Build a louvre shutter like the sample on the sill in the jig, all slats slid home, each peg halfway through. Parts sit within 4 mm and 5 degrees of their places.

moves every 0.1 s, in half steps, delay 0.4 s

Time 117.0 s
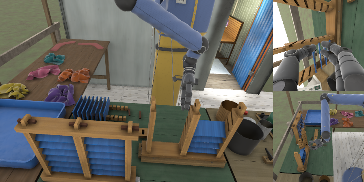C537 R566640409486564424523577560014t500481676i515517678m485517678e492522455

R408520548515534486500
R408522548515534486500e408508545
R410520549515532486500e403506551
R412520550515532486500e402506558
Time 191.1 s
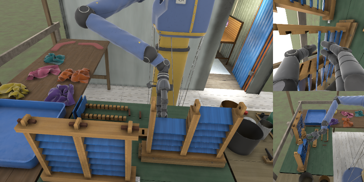C537 R536640397496558418505582557012t500482676i515517678m485517678e430557502

R411522548515534486500e484522537
R411522548515534486500e487510531
R413524549515534486500
R410524549516534487500
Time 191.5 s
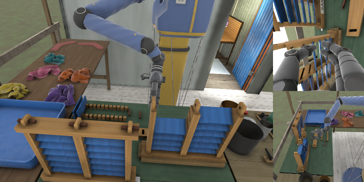C537 R523639410488563424520577561013t500482677i515517678m485517678e424562511

R410522549516534487500
R411522548516534487500
R411524548516534487500
R411522548515534486500
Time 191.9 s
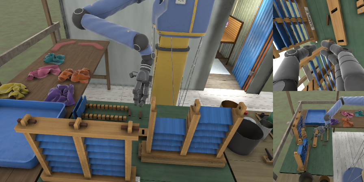C537 R503645421479572434543567560013t500482677i515517678m485517678e419565520

R411522548515534486500e471472546
R411522548515534486500
R411520548515532486500
R413520549515532486500
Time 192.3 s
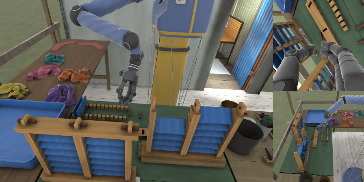C537 R483650431473581448563556554013t500482677i515517678m485517678e414562528

R414520547513532488500
R413520546513532488500
R411520548513530485500
R411520548513530485500
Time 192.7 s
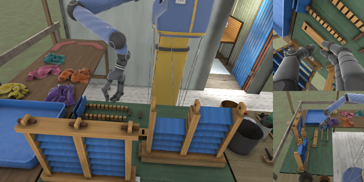C537 R463656441472589464580543542013t500482677i515517678m485517678e407556539

R411522548515532486500
R411520548515532486500
R418524546512528486500e488480532
R428528541509524489500
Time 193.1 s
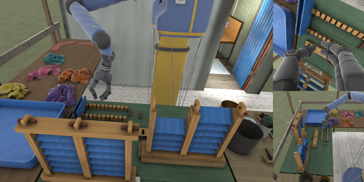C537 R444662451474594480592530525013t500482677i515517678m485517678e402551550

R447532531507520492500
R469536521505512494500
R487528509503506497500
R497512503
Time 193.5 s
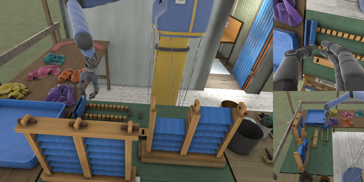C537 R424667461482598494598518505013t500482677i515517678m485517678e399547558

hold
hold
hold
hold
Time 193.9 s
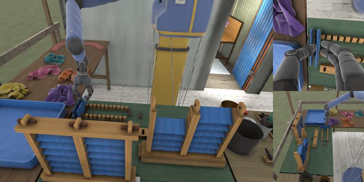C537 R416675465487599500599513495013t500482677i515517678m485517678e399548559

R500510503
R500522506502500501500
R500522506
R500518503
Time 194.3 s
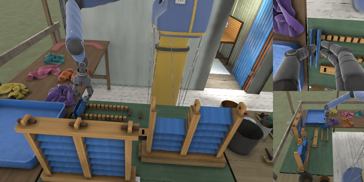C537 R416676465487599500599513495013t500482677i515517678m485517678e399548560

R500514503499500502500
R500510503
R500506503t500497501
R500502503
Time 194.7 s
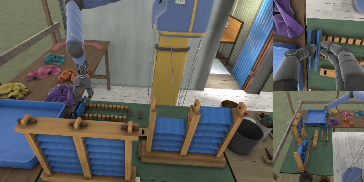C537 R415680466486599501599514495013t500482677i515517678m485517678e399550559

Rt500495501
Rt500501501i500496500m500496500
Rt500502501i500495500m500495500
Rm500495500
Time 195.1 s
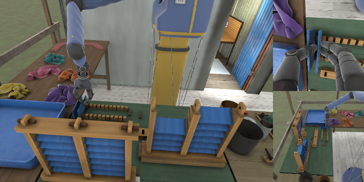C537 R415682466485599501599515495011t500484676i515517678m485517678e400551558

Rt500498501i500499500m500499500
Rt500506497i500494497m500494497
Rt500514493i500488494m500488494
R502494501t500520490i500484493m500483493
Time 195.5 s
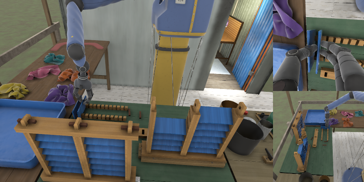C537 R415682466485599501599515495006t500486676i515515678m485514678e400551558

R503474503m500484493
R506448502
R510424501
R521408497499498502500
R543410487496490505500
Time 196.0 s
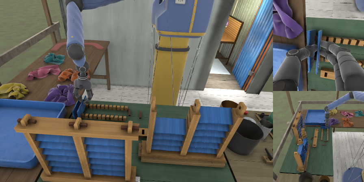C537 R415682466486599501599514495003t500487675i515513677m485513677e400551558

R564422478493482508500
R580440469491476511500e505500476
R588458465490470512500e509504465
R591466462488468514500
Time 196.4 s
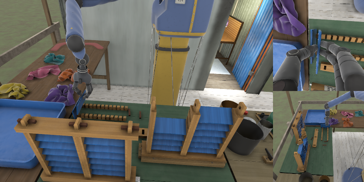C537 R417668466485599500599515496002t500488675i515513677m485513678e398545561

R591466462485468514500
R591466465485468514500
R591466465487468512500
R591466465487468512500
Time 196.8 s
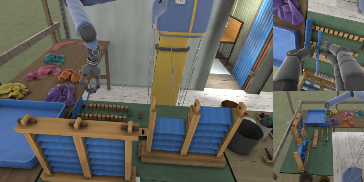C537 R433655460479597490597522512002t500488675i515513677m485513678e399544557

R592468463487468515500
R592468463487468515500
R590468464485468514500
R590466464485468514500e519510456
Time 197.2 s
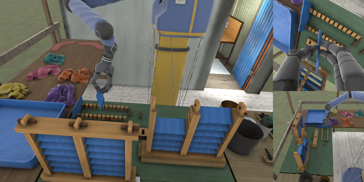C537 R452649451474593474589534532002t500488675i515513677m485513678e402548548

R588466465485468514500e520488449
R591466465485468514500e518466442
R591466465485468514500e518458442
R588466465487468512500e521476455
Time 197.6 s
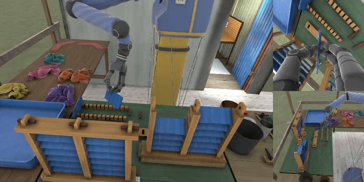C537 R471642443473587458574547548002t500488675i515513677m485513678e407554537

R588466465487468512500e520502467
R590468467487468512500e518512473
R590466467487468512500e513512479
R588466465485468514500e510518488
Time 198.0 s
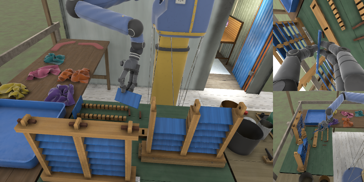C537 R490635434476578443556560558002t500488675i515513677m485513678e413548522

R591466465484466513500e506528505
R591466465484466513500e500524513
R587468464485468511500e499510510
R574474463487472509500
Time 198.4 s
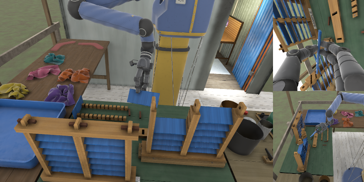C537 R509629426483570431535570563002t500488675i515513677m485513678e420549512

R558486463489478506500
R537498463493486505500
R522506466496490502500
R510504479
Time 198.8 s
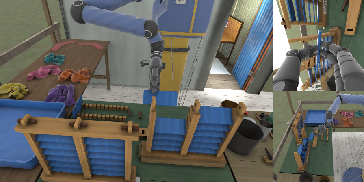C537 R528622417494562421512578561002t500488675i515513677m485513678e423553508

R504498495
hold
hold
hold
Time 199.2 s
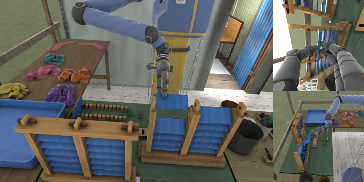C537 R537622409500558418502582558002t500488675i515513677m485513678e425555507

hold
R503496503
hold
R505496504
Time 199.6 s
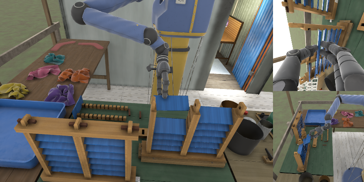C537 R537622408501557418502582557002t500488675i515513677m485513678e424554508

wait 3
R501498493
R499498486500502500500
R499500486
R499502489
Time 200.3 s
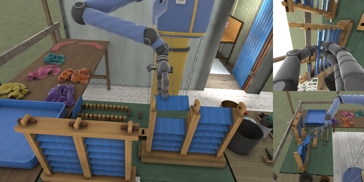C537 R537623408501557418502582557002t500488675i515513677m485513678e424554508

R498502493
R498502493
R498502493
R502504491
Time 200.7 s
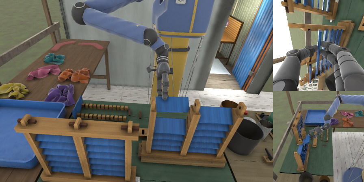C537 R537623405501557418502582557002t500488675i515513677m485513678e425555507

R505506488502504501500
R509508484500506503500
R508512478499506504500
R505518473499504504500
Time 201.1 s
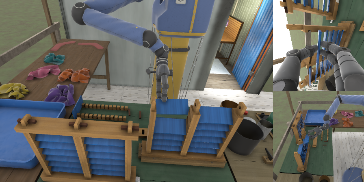C537 R536624403501557418502582557002t500488675i515513677m485513678e425555507

R502520470e516498485
R501520469
R501514474500500500500
R502510483
